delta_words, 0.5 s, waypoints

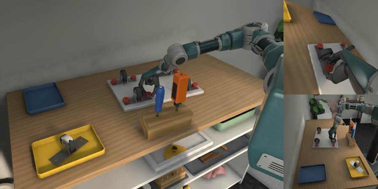R 45 516 828, -4 99 -9, -92 0 40, 26, tips 15 27 124, 24 67 125, 7 67 126, -10 40 66, -21 39 60. Base. Camera 557, 1 54 84, 100 -3 0

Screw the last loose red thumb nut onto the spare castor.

R right 1 near 1 cw 4 close 19t502524492i497488496m499489495r500500495l501501495 B500500500
